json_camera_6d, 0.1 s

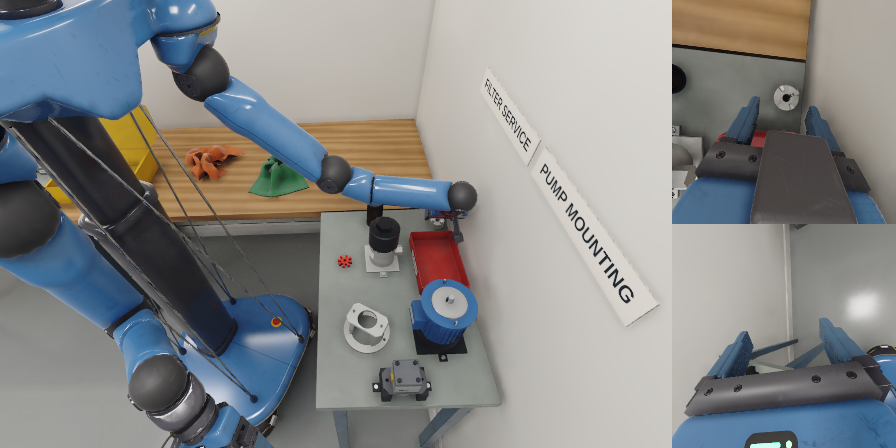R -144 410 544, 51 81 28, -85 44 29, 94. L 322 -26 1023, 8 17 98, 100 2 -8, 67. Base. Camera 836, -4 -66 -75
{"right": {"position": [-0.144, 0.410, 0.544], "rotation": [-0.115, 0.393, -0.912, -0.850, 0.436, 0.294], "gripper": 0.094}, "left": {"position": [0.322, -0.026, 1.023], "rotation": [0.039, -0.985, 0.169, 0.996, 0.025, -0.083], "gripper": 0.067}, "base": [0.000, 0.000, 0.000]}

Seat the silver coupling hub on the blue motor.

{"right": {"position": [-0.142, 0.410, 0.545], "rotation": [-0.114, 0.392, -0.913, -0.852, 0.435, 0.293], "gripper": 0.094}, "left": {"position": [0.327, -0.025, 1.030], "rotation": [0.047, -0.983, 0.175, 0.996, 0.033, -0.081], "gripper": 0.068}, "base": [0.000, 0.000, 0.000]}
